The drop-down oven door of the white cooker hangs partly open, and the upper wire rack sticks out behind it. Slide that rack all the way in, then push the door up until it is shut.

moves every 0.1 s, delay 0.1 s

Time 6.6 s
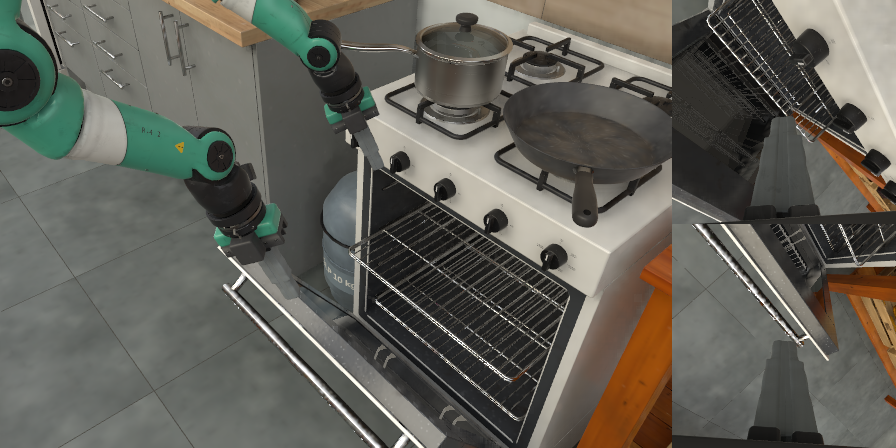C541 R482654389537593502593463492000e426554359 L517654468540592506591460510000e450554464

R500534500e502530502 L500534500e504530500
R500533500e501530501 L500532500e502530500
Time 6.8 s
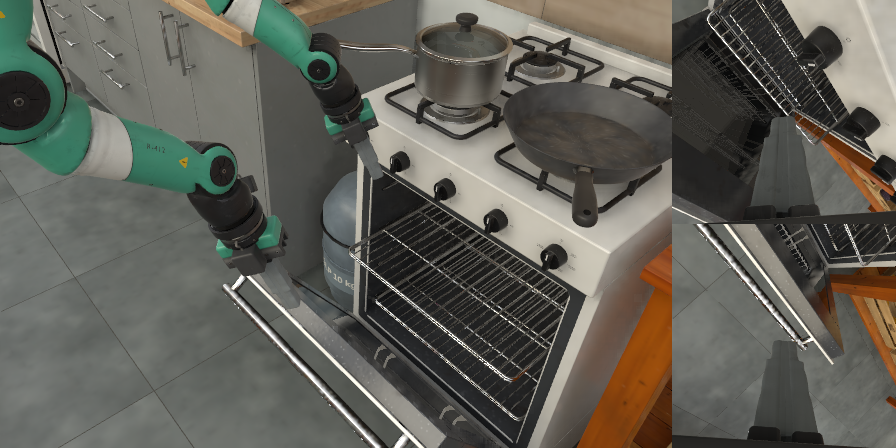C541 R482659389537593502593463492000e426559360 L517660468540592506591460510000e450559464

R500531500e500530500 L500531500e500530500
R500530500e499530500 L500530500e500530500
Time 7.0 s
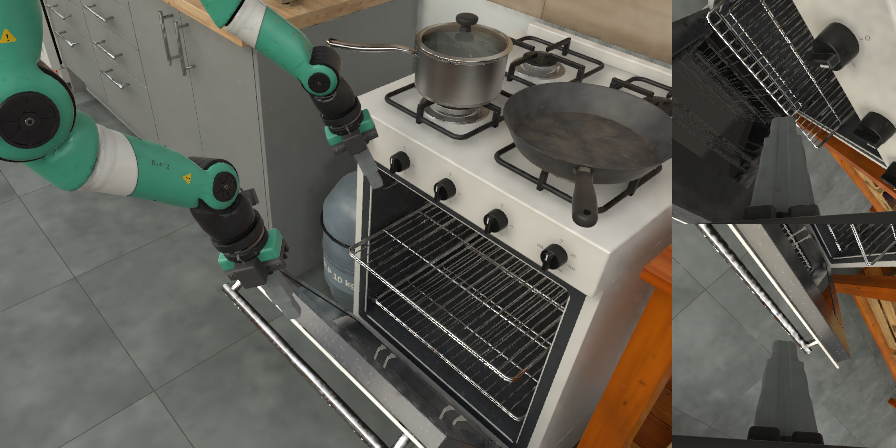C541 R482665389537593502593463492000e427563360 L517665468540592506591460510000e451563464

R500530500e499530500 L500530500e500530500
R500530500e500530500 L500530500e500530500
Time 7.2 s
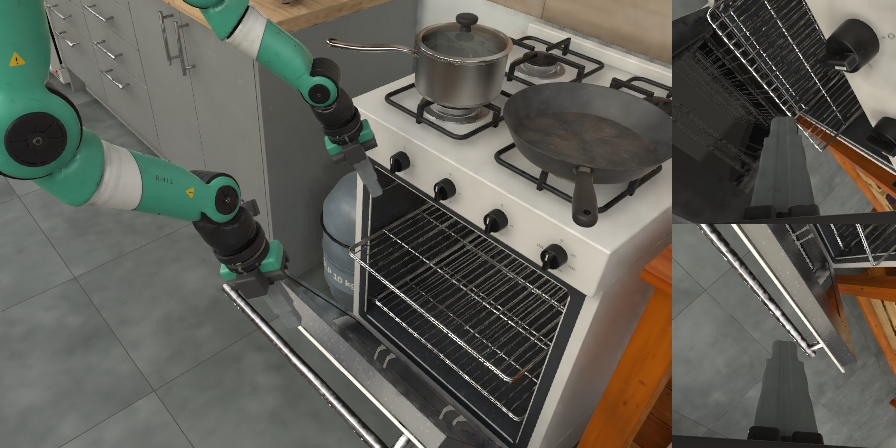C541 R482669389537593502593463492000e427568360 L517670468540592506591460510000e451568464

R500529500e499530499 L499529500e499530500
R500529500e499530500 L500530500e500530500
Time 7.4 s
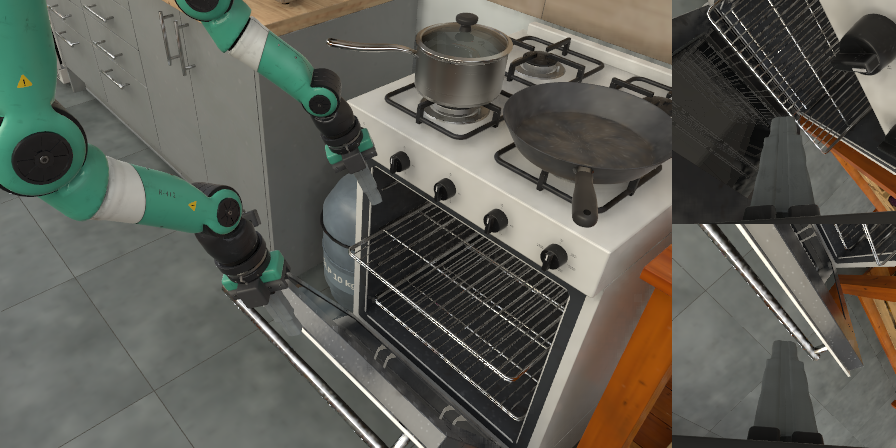C541 R482674389537593502593463492000e427573360 L517674468540592506591460510000e451573464

R500530500e500530500 L500530500e500530500
R500530500e500530500 L500530500e500530500
